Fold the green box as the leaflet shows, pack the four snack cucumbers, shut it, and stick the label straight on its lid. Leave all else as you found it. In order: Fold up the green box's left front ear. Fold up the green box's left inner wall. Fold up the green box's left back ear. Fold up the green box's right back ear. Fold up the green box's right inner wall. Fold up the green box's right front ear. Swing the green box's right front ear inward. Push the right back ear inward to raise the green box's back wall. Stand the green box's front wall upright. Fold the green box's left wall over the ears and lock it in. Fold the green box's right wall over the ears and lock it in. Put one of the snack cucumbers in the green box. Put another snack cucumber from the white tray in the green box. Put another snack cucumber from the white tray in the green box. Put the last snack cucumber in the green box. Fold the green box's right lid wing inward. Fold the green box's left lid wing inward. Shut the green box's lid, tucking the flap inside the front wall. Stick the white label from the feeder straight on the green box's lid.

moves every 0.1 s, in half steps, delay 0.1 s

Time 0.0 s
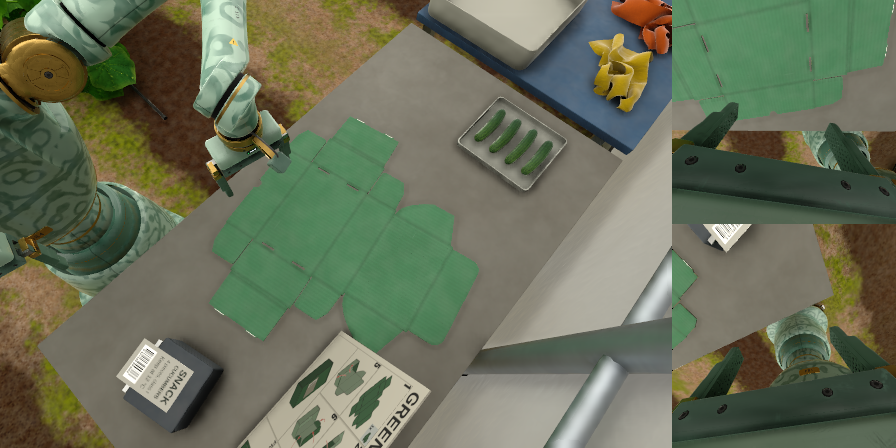C569 R380653283500600500418500443110e326586235 L466660335500600499418499443110e450599406

hold
R499492502e496480509 L499492502e493470498
R499478502e489444523 L499478502e482420492
R497460503e485424532 L497460503e476390485
R497450503500500498500e483424533 L497450503498500499500e475388483
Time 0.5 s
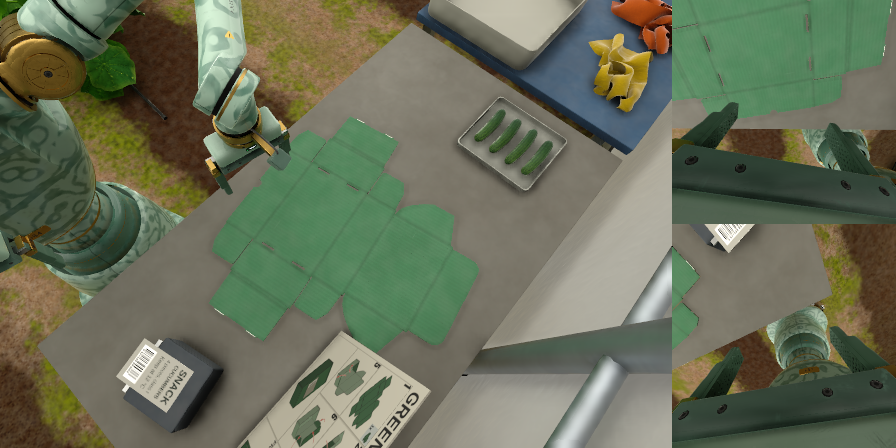C569 R380649283500600500418500443110e324576240 L465655335499600500418499443110e447585404

R500450500e486428528 L500450500e477400483
R500458500e490440525 L502456500500500500500e485416481
R500470498e496452517 L501470498e493432481
R501488498500500502500e499474511 Le496458483
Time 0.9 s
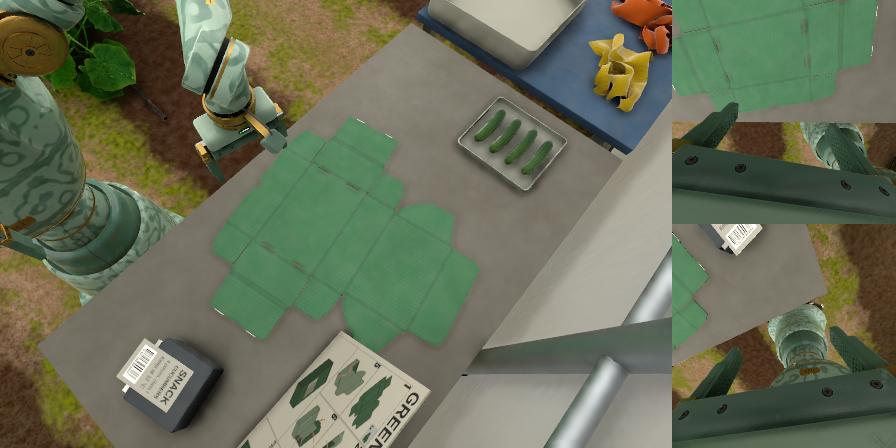C569 R380640283500600500418500443110e322564244 L465646335500600499418500443110e444569401

Re501492504
hold
L500496500500500500500
hold
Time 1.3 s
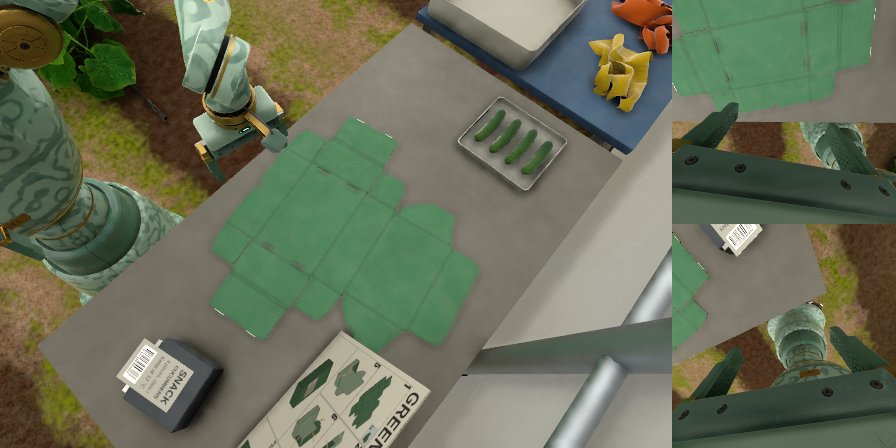C569 R380640283499600500418500443110e322561246 L466646335500600500418499443110e443563398

hold
B500503502
B501510507
B502518513
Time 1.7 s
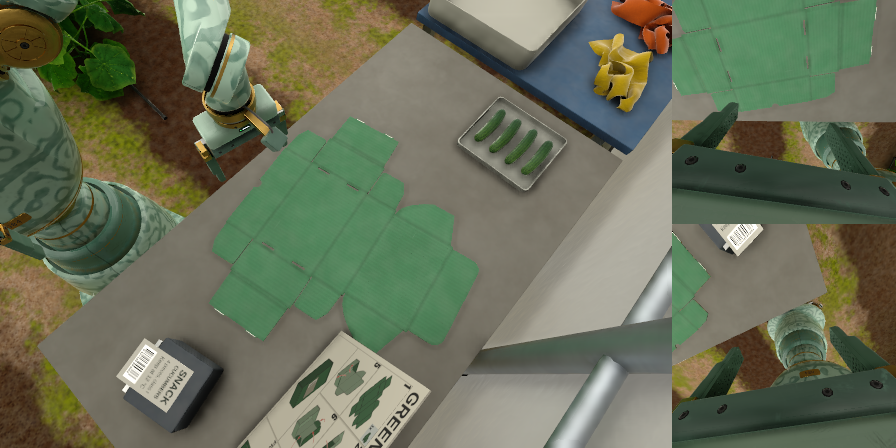C569 R381639283500600500418500443110e323561246 L466645336500600500418500443110e444563399

R503500503500500500500 B503526518
B504532522
R500498502 B504538526
B504544530
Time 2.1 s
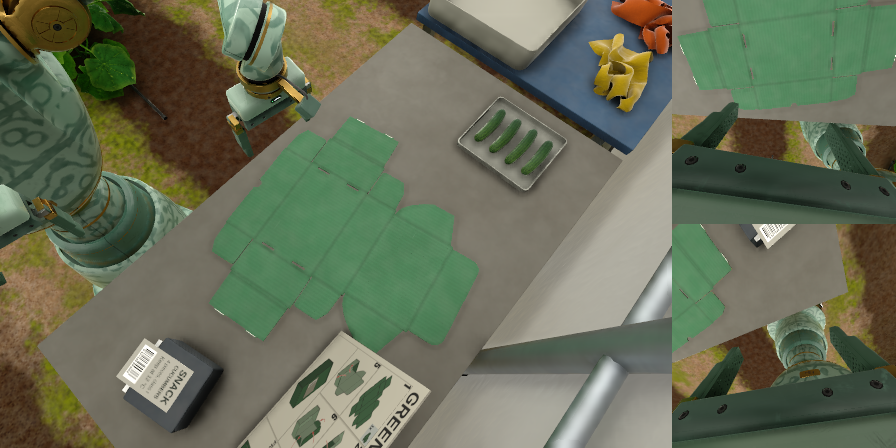C569 R398639295500600501422500437110e343561253 L480646353500600500422500437110e453563415

B504548533
B505551536
B505552537
B505554537
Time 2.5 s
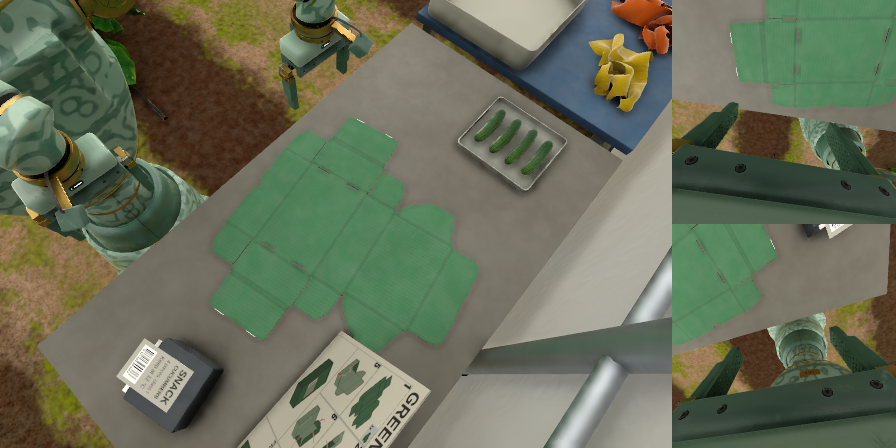C569 R420639312499600500429500430110e365561263 L495646377500600500429499430110e461563433

B505554537
B505553537
B504550535
B504546532
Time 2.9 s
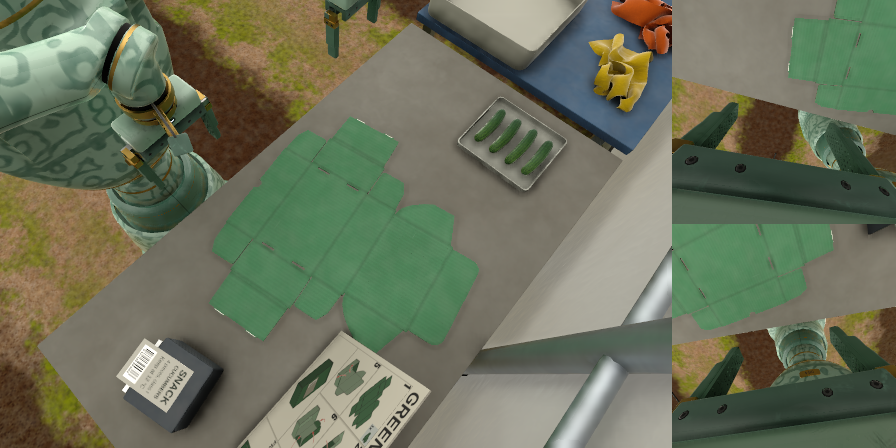C569 R444639335499600500437500422110e395561281 L512646409500600499437499422110e471563460

B504541529
B504536525
B503530521
B502523516
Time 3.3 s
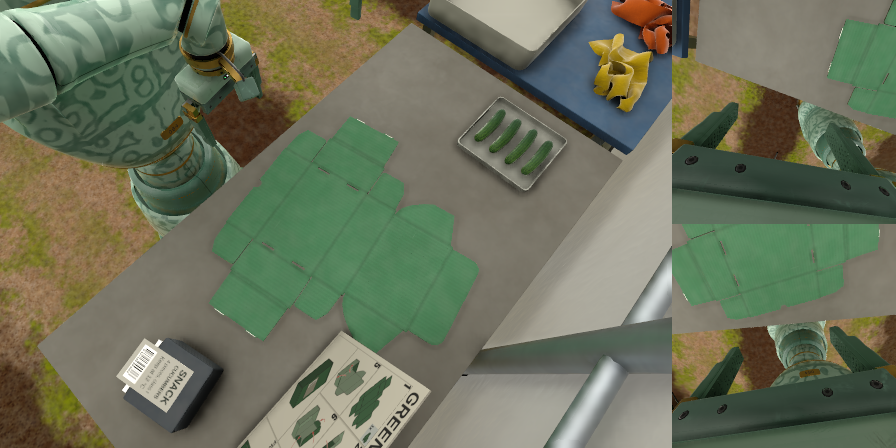C569 R460639354499600500444500417110e417561297 L521646433500600499444499417110e477563483

B502516511
B501508506
hold
hold
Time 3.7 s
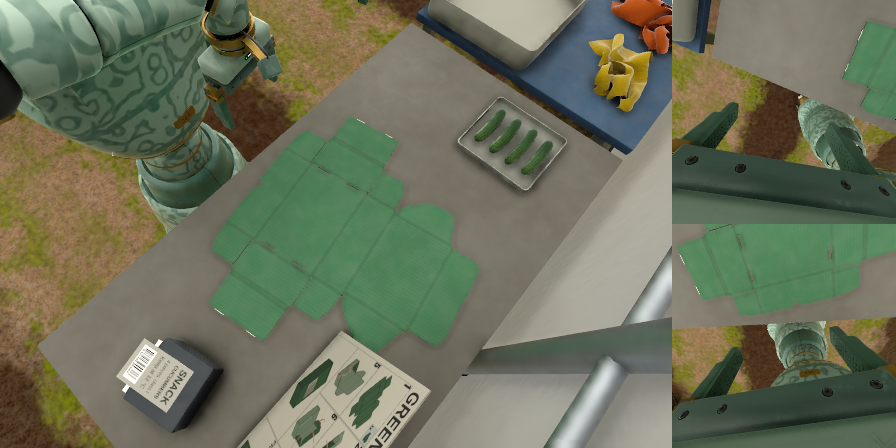C569 R465639361499600500446500416110e425561304 L523646442500600499446499416110e478563492

hold
hold
hold
L498500500
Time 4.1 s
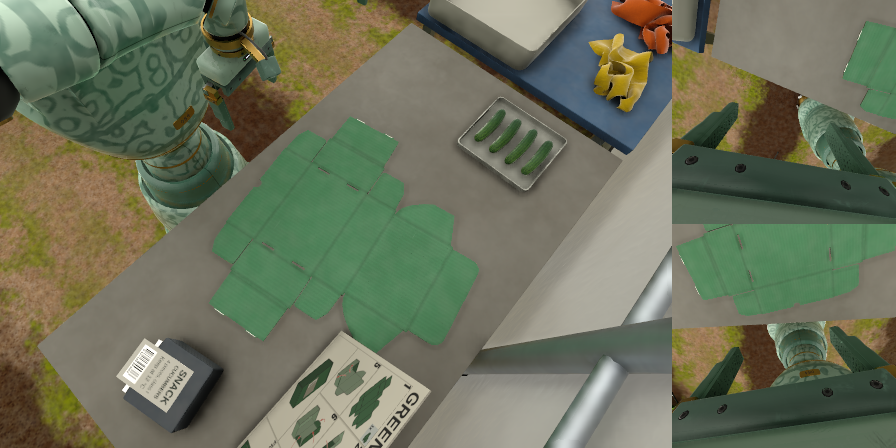C569 R465639361499600500446500416110e425561304 L523646441500600499446499416110e478563492

L497502503498496500500
L494510510496490501500e496518517
L492520516495486503500e495534530
L487530515491482506500e495548536
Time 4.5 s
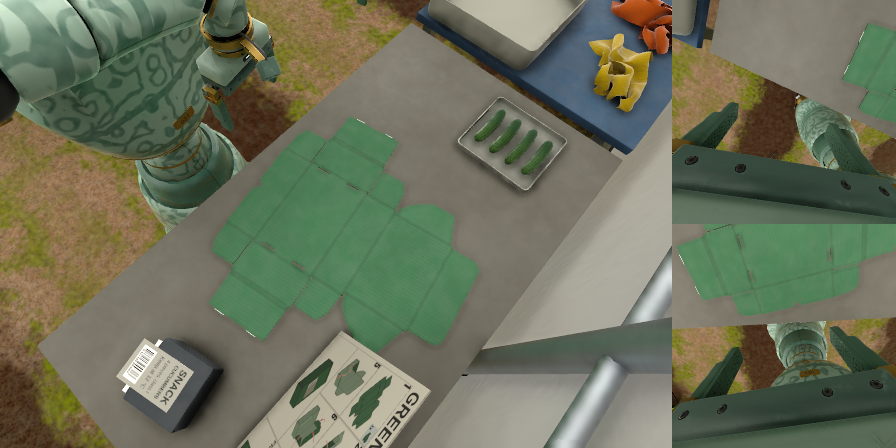C569 R464639361499600500446500416110e425561304 L522648443499600497452497412110e477567495

L482540511488478509500e494560541
L476548502488478511500e497572540
L470558487487478514500e504586534
L463564468485480516500e509594527
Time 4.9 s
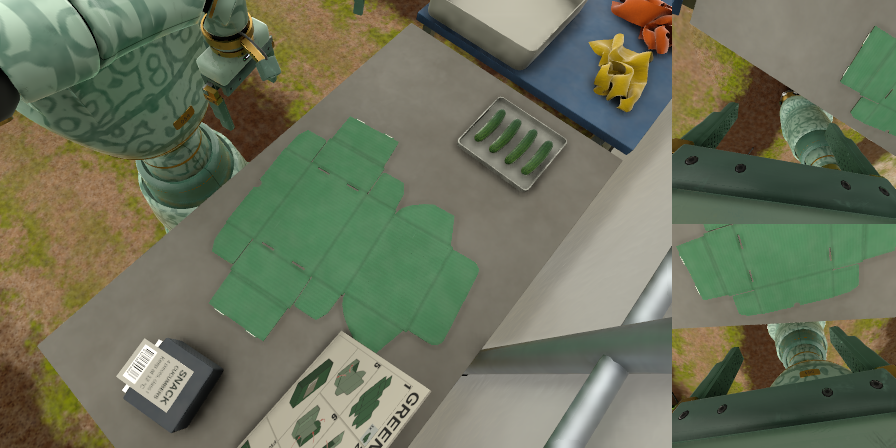C569 R464639361500600500446500416110e425561304 L517659443492599486468484407110e477583504

L460566446487486515500e521604511
L457562426489492515500e533608494
L453554409489498515500
L449544395493504514500e551594457
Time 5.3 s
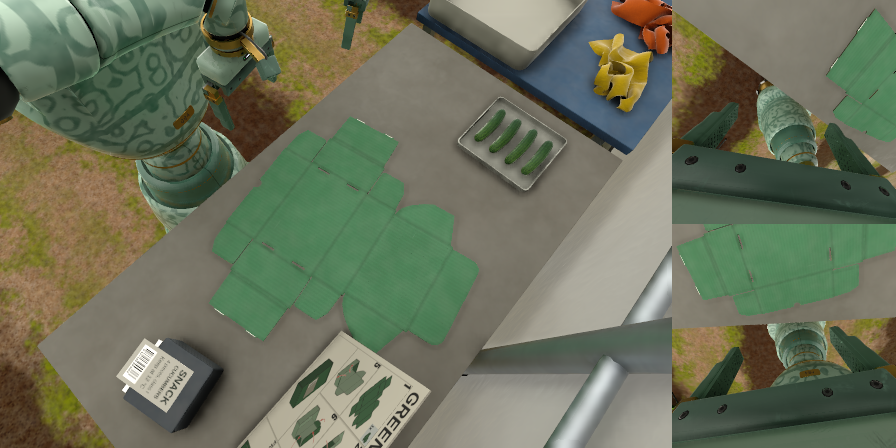C569 R464639361499600500446500416110e425561304 L508672428481595476477472407110e483606503

L446534388496510509500e559580438
L447520387499516502500e563558423
L449512395503518497500e563540414
L455504408506518490500e560520409
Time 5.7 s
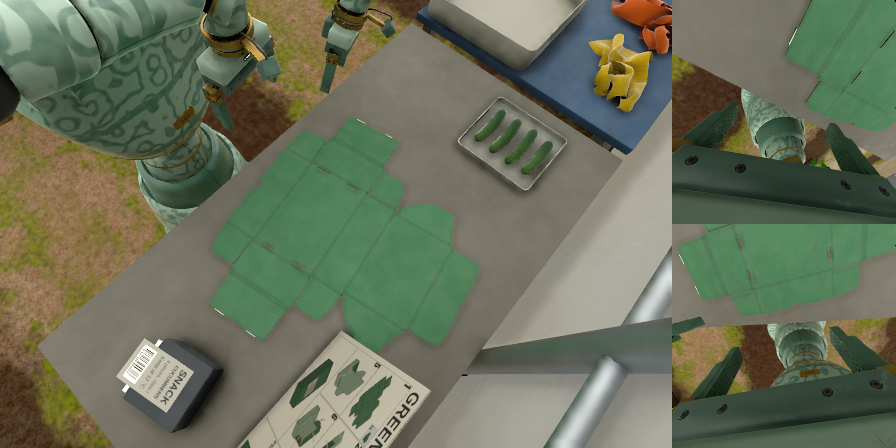C569 R464639361499600500446500416110e425561304 L498678406475594478470471409110e494618491

L458500422507518486500e554504408
L465496434508518484500e546490412
L475494449508516482500e536482419
L482494461506514482500e526476432
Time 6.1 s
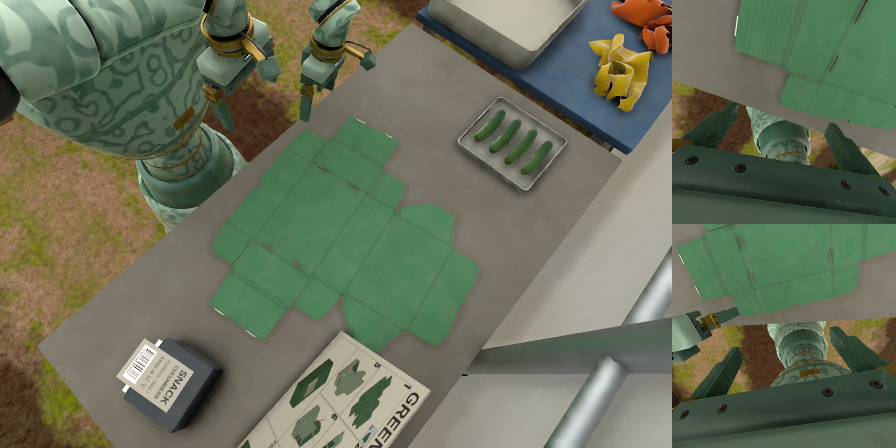C569 R464639361499600500446500416110e425561304 L490678389485598488454482413110e508619467

L487494472506510484500e521476443
L493494481505508486500e514480457
L497496488503506489500e509482471
L497496495e505492486
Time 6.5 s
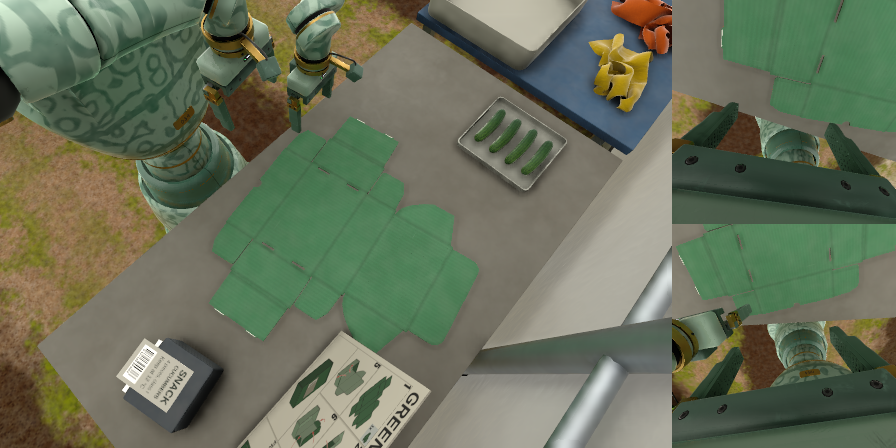C569 R464639361499600500446500416110e425561304 L488677384494600492447490416110e511615458

Le501500498
hold
hold
R506532474500500500460
R514566447500500500460
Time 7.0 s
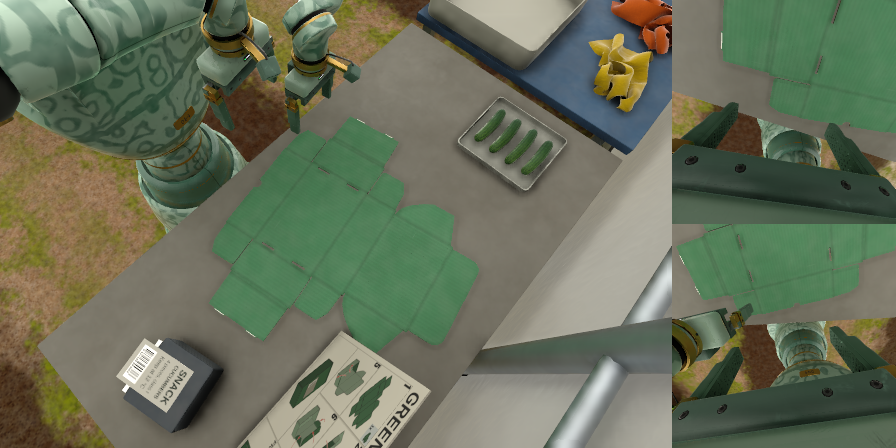C569 R464639361499600500446500416110e425561304 L488677384495600493447491416110e512614456

R515580435500500500460
R515578437500500500485
R516576438
R516574438
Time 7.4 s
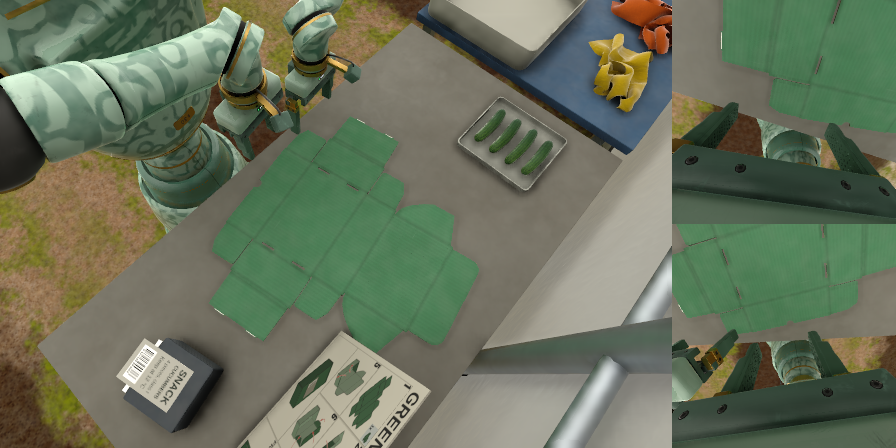C569 R469657346499600500446500416060e426575293 L488677384495600493447491416110e512614456

R515576437
R515576437
R515576437
R516576438
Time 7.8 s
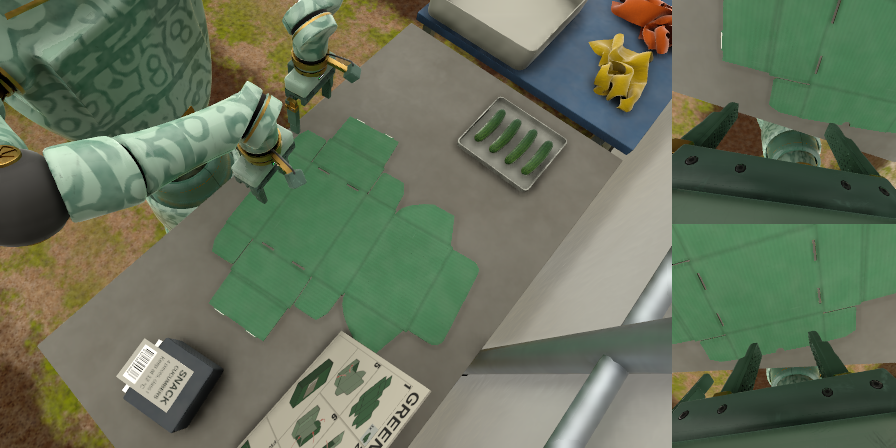C569 R472672334499600501446500416060e426585287 L488677384495600493447491416110e512614456

R515576437
R514570441
R508542465
R501512489
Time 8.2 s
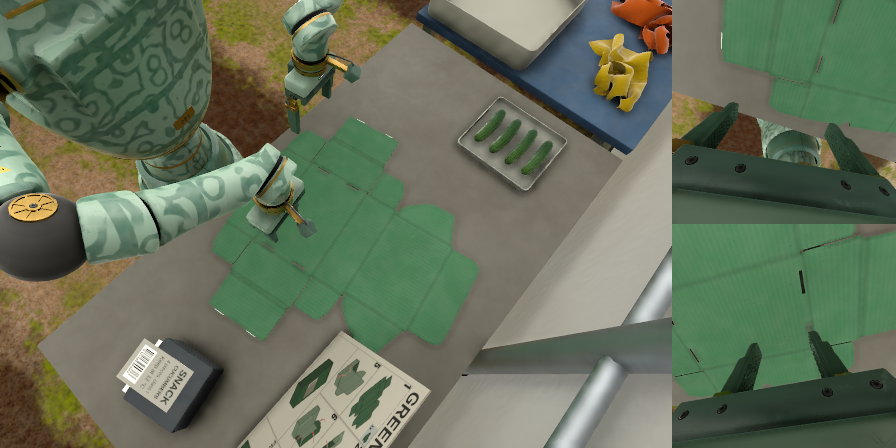C569 R476691320499600501446500416060e424600282 L488677384495600493447491416110e512614456

hold
hold
hold
hold
R500498502
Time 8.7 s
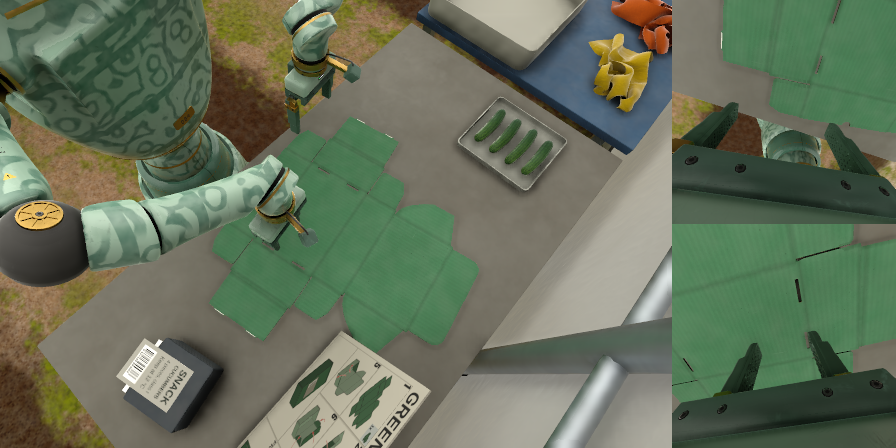C569 R476691319499600500446500416060e424600282 L488677384495600493447491416110e512614456

R500496502
hold
hold
hold
R499522502 L498532500500500500460
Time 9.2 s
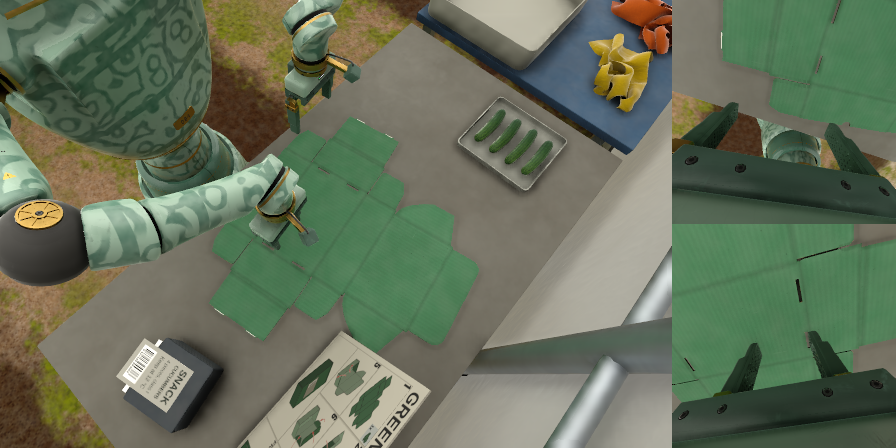C569 R476691319500600500446500416060e424599282 L488677384495600493447491416110e512614456

R499546504 L496564499500500500460
R499554504 L495574497500502500460
R499552502498500500500 L495572497498502499482
R498542500 L494572499
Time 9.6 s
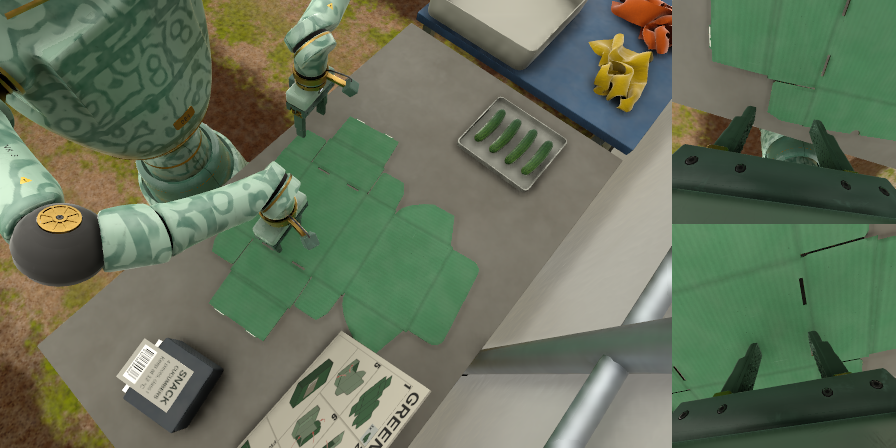C569 R476699320499600500446500416060e426605283 L487688383495600493446492416069e511621455

R498530500 L494570501
R500516500 L496552501
L500532500
L502516500
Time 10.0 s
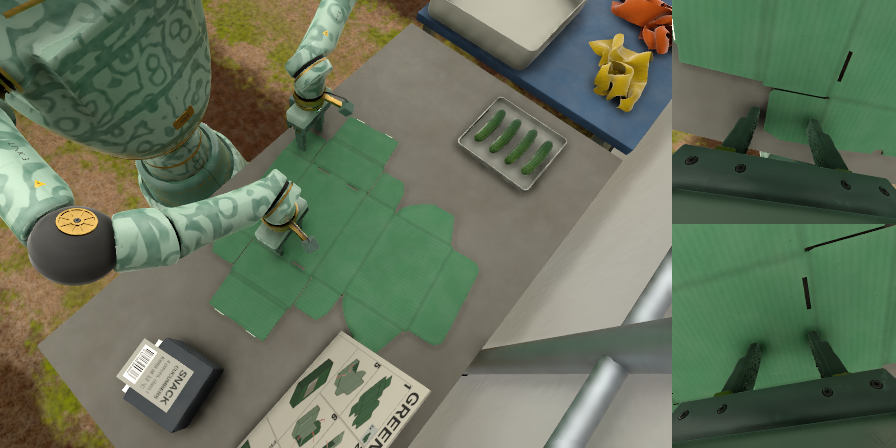C569 R476704320500600500446500416060e427609284 L486703383496600492446491416060e509630454

hold
hold
L502506500
L501500498
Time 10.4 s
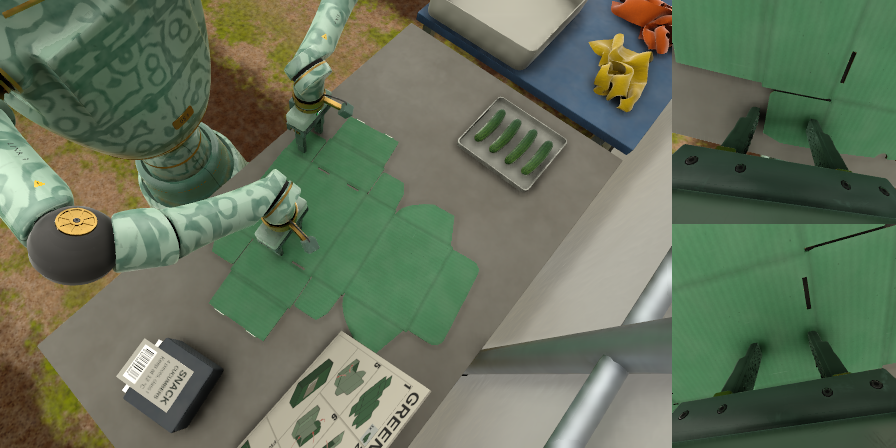C569 R476704320500600500446500416060e427609284 L486703383496600493446492416060e509630454

L496500491
L492502483
L492502483498500500500
L495500489
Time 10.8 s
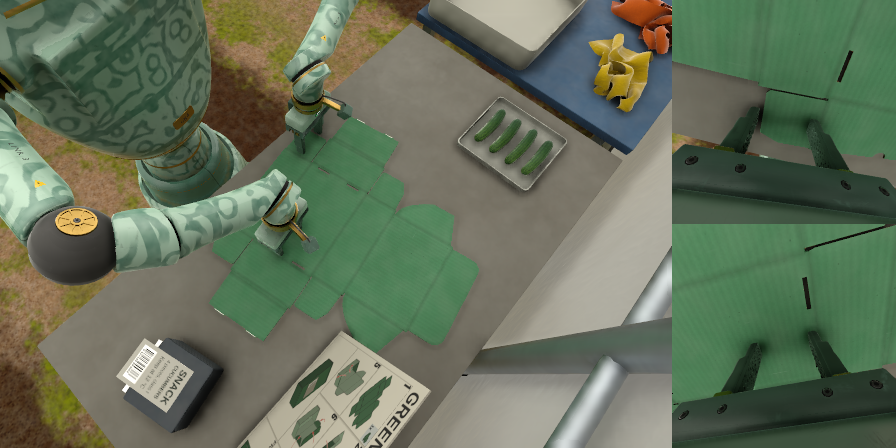C569 R476704320500600500446500416060e427609284 L485703382496600493446492416061e509630451

L498490492
L498478492495500503500
L495464489
L492456483493500504500
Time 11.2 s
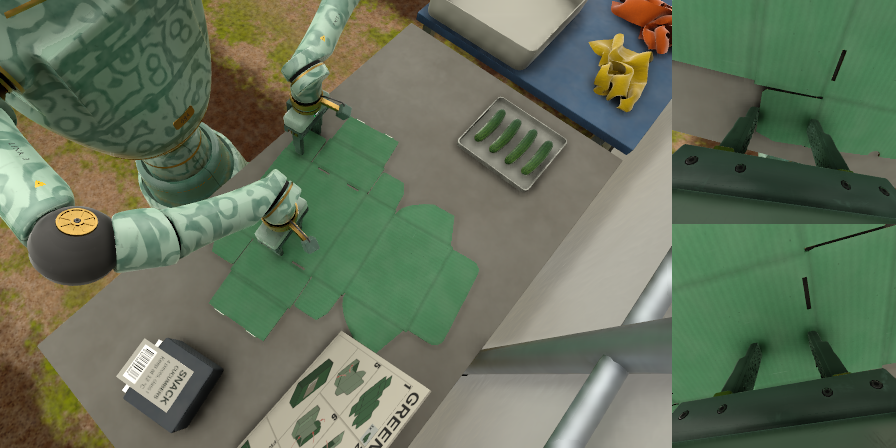C569 R476704320500600500446500416060e426609284 L485700381496600492447491416062e510628452

L488454476
L488460476493502504500
L501486498489502507500
L518516522486500510500
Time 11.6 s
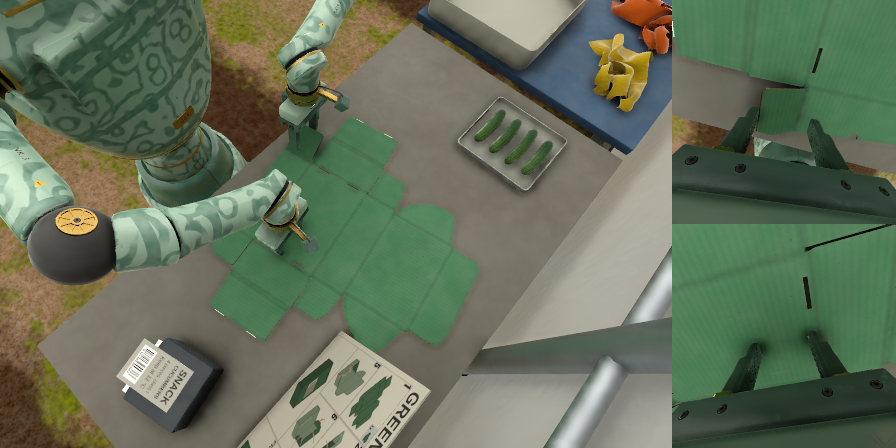C569 R476704320500600500446500416059e427609284 L483692378494599490447488416062e511625451

L522540530484500510500
L513550519485500508500
L497534495491500504500
L486508477495500503500
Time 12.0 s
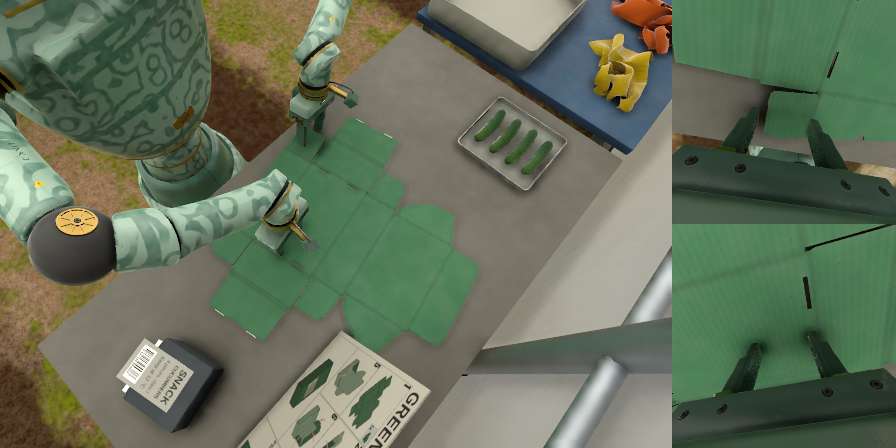C569 R476704320500600500446500416059e426609284 L486700383487597479448476418060e506630463

L486480477489500507500
L490462484479500514500
L486452479473502517500
L480454470475502516500
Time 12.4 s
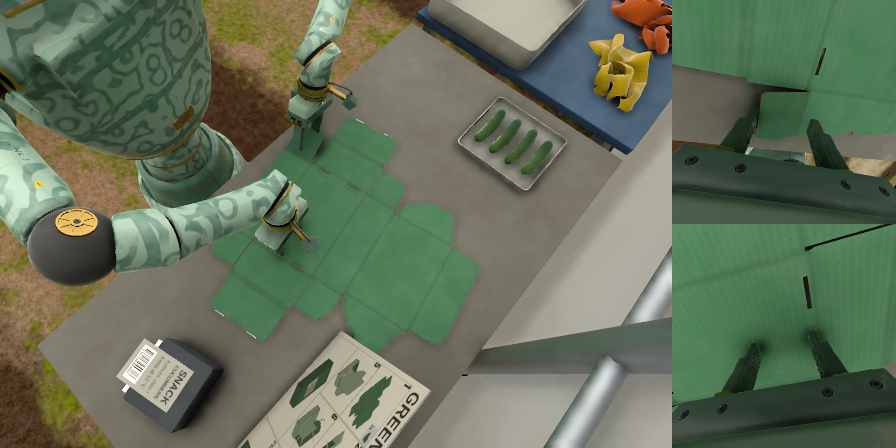C569 R476704320500600500446500416059e426609284 L484697379483594471449466421061e506629465

L470462454481500513500
L463476441488500509500
L459498436493500506500
L460520438
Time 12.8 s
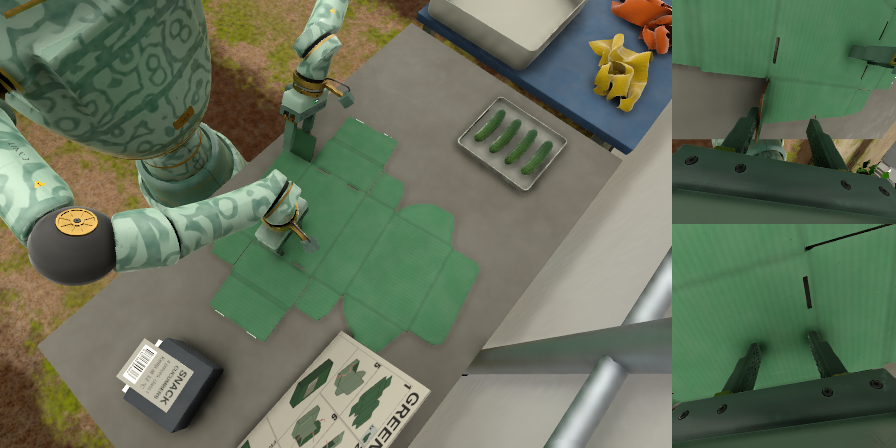C569 R476704320500600500446500416059e426609284 L478689370474587458453451427060e506630463

L467540450
L476548463
L487536481
L498510499500500500500
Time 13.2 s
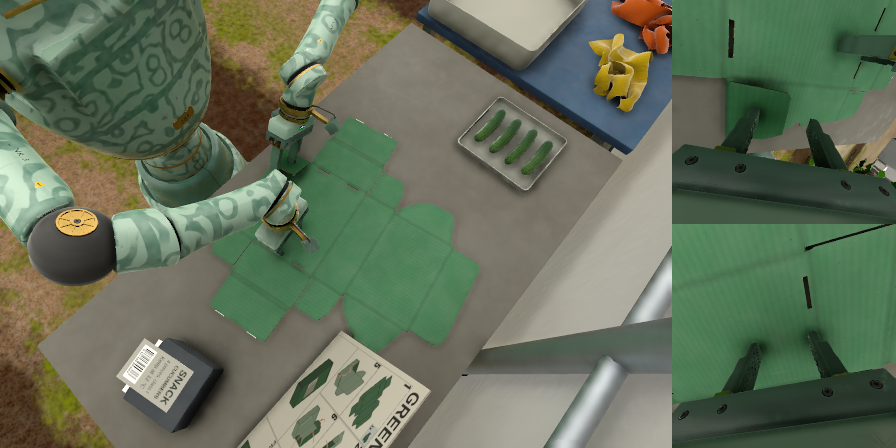C569 R476704320500600500446500416059e427609284 L470697358473586457453449427060e506639450

L513474519507500494500
L530444538516500490500
L552446543523500486500
L569468539527500483500
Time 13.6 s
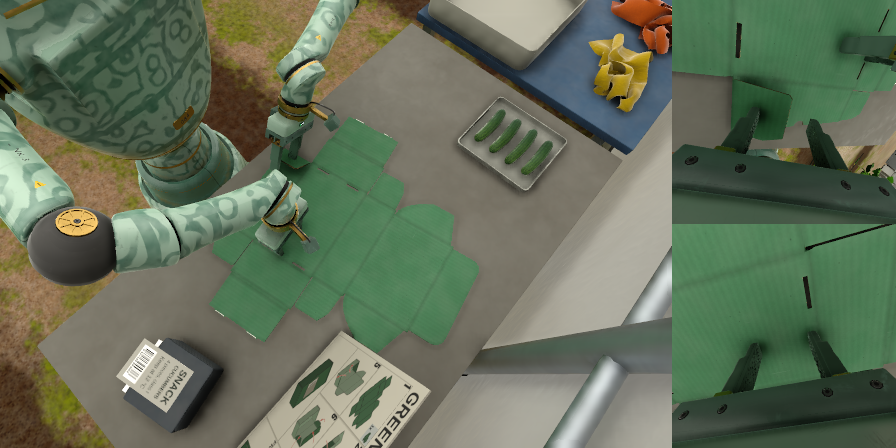C569 R476704320500600500446500416059e427609284 L473691362477590462451456425060e508633451

L585484526525500484500
L595492518521500486500
L598500531516500490500
L597510550513500493500
